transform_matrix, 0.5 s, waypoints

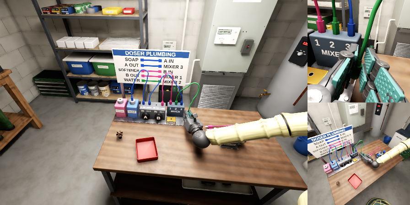R 765 -339 82, 98 -7 -21, -12 -96 -24, 14. Camera 135 -16 729, 76 -13 -63, -17 -98 0
matrix: 0.185 -0.119 0.976 0.765 -0.259 -0.964 -0.068 -0.339 0.948 -0.240 -0.209 0.082; gripper: 0.014

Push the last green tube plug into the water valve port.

matrix: 0.152 -0.120 0.981 0.744 -0.097 -0.990 -0.106 -0.251 0.984 -0.079 -0.162 0.110; gripper: 0.000
